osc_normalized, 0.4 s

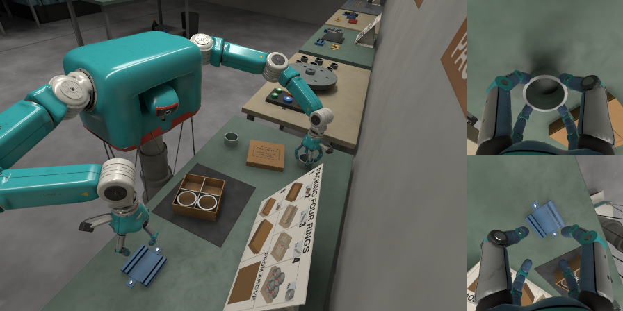R 382 -367 157, 1 1 -100, -35 94 1, 70, tips 0 -42 123, 41 0 123, 0 42 123, -41 0 123. L 575 380 40, 0 0 -100, 43 -90 0, 61, tips 0 37 123, 37 0 123, 0 -37 123, -37 0 123. Base. Camera 751 -544 766, -39 65 -65, 81 58 9

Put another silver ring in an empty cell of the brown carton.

[0.000, 0.000, 0.000, 0.000, 0.000, 0.000, -0.11, 0.000, 0.000, 0.000, 0.000, 0.000, 0.000, 0.000, 0.000, 0.000, 0.000, 0.000, 0.000, -0.001, -0.004, 0.130, 0.000, 0.000, 0.000, 0.26, 0.000, 0.043, 0.021, 0.059, 0.000, 0.034, 0.000, -0.059, 0.034, -0.059, 0.000, 0.034, 0.000, 0.000, 0.000]
